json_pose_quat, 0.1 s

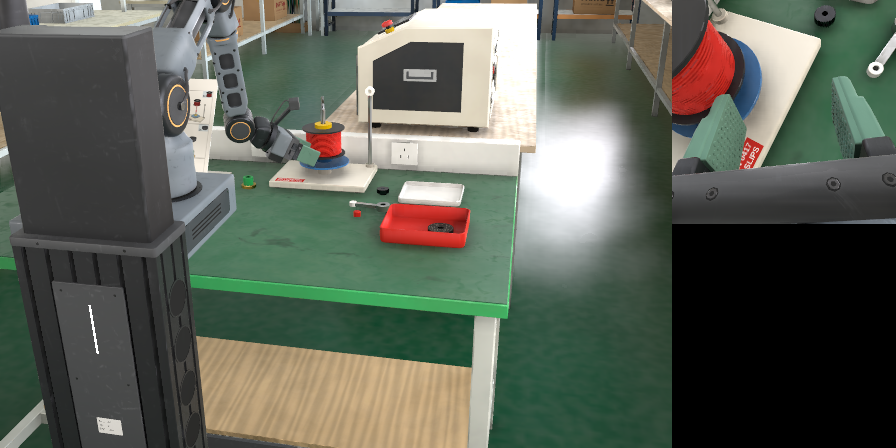R 528 -161 110, 46 -74 -48, -85 -52 -1, 68. Base. Camera -1170 -646 651, 90 22 -38, 23 -97 -2
{"arm": {"position": [0.528, -0.161, 0.110], "rotation": [0.245, 0.751, -0.422, 0.445], "gripper": 0.068}, "base": [0.000, 0.000, 0.000]}

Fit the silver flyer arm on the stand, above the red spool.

{"arm": {"position": [0.511, -0.203, 0.101], "rotation": [0.242, 0.741, -0.514, 0.357], "gripper": 0.052}}
